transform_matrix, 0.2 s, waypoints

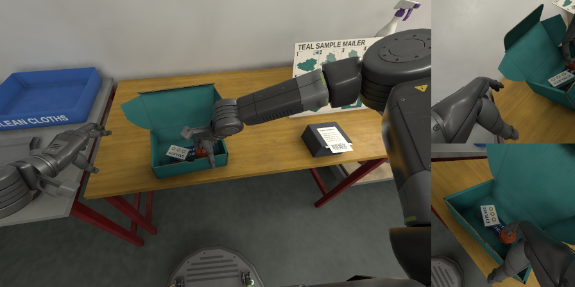R 441 1 64, -25 3 -97, 89 41 -22, 96, tips 15 -11 123, 24 104 124, 7 102 125, -10 40 66, -21 39 59. L 420 299 153, 44 -9 -89, -87 21 -45, 96, tips 15 10 123, 24 -104 125, 6 -104 125, -10 -40 66, -21 -39 59. Base. Head -5 49. Camera 96 -5 572, 61 -6 -79, -8 -100 1
right matrix: -0.385 0.887 -0.255 0.441 0.913 0.406 0.034 0.001 0.133 -0.220 -0.966 0.064; gripper: 0.096; thumb: 0.015 -0.011 0.123; index: 0.024 0.104 0.124; middle: 0.007 0.102 0.125; ring: -0.010 0.040 0.066; little: -0.021 0.039 0.059
left matrix: -0.227 -0.867 0.443 0.420 -0.974 0.208 -0.091 0.299 -0.013 -0.452 -0.892 0.153; gripper: 0.096; thumb: 0.015 0.010 0.123; index: 0.024 -0.104 0.125; middle: 0.006 -0.104 0.125; ring: -0.010 -0.040 0.066; little: -0.021 -0.039 0.059
base: 0.000 0.000 0.000
head: -0.083 0.851

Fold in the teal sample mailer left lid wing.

right matrix: -0.382 0.882 -0.274 0.439 0.914 0.404 0.027 -0.001 0.135 -0.240 -0.961 0.058; thumb: 0.015 -0.011 0.124; index: 0.024 0.105 0.125; middle: 0.007 0.105 0.125; little: -0.022 0.039 0.059
left matrix: -0.194 -0.871 0.451 0.455 -0.981 0.174 -0.087 0.294 -0.003 -0.459 -0.888 0.155
head: -0.084 0.851
